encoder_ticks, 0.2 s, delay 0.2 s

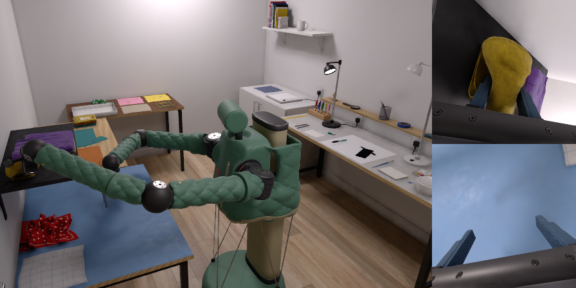R joints 82 53 -77 118 102 -71 -27, 679 -122 97, 0 50 -87, 100 0 -1, 110. L joints 104 17 -84 57 117 -57 48, 1048 -78 398, 35 -72 -60, 1 -64 77, 41. Torso joints 469. Base. Camera 838 1439 1065, -38 -84 -40, -91 41 0
2975,2652,1176,3391,3203,1239,1742,110,3234,2241,1098,2698,3379,1400,2595,41,469,0,0,2048

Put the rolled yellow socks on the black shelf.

2975,2652,1176,3391,3203,1239,1743,110,3238,2232,1101,2687,3379,1393,2596,51,469,0,0,2048
